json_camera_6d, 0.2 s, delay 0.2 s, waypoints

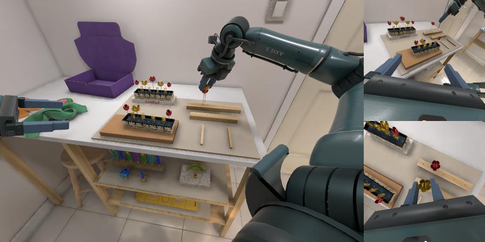R 92 -135 561, -22 46 86, 87 -31 39, 30. L -317 -19 377, 71 -4 70, 63 47 -62, 110. Base. Head -35 37. Camera 1184, 0 -80 -60
{"right": {"position": [0.092, -0.135, 0.561], "rotation": [-0.449, -0.829, 0.332, 0.865, -0.311, 0.393], "gripper": 0.030}, "left": {"position": [-0.317, -0.019, 0.377], "rotation": [0.300, -0.882, -0.363, 0.633, 0.468, -0.616], "gripper": 0.110}, "base": [0.000, 0.000, 0.000], "head": [-0.616, 0.644]}

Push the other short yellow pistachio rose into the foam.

{"right": {"position": [0.038, -0.125, 0.533], "rotation": [-0.470, -0.821, 0.325, 0.850, -0.323, 0.416], "gripper": 0.028}, "left": {"position": [-0.317, -0.019, 0.377], "rotation": [0.300, -0.882, -0.363, 0.633, 0.469, -0.616], "gripper": 0.110}, "base": [0.000, 0.000, 0.001], "head": [-0.615, 0.644]}
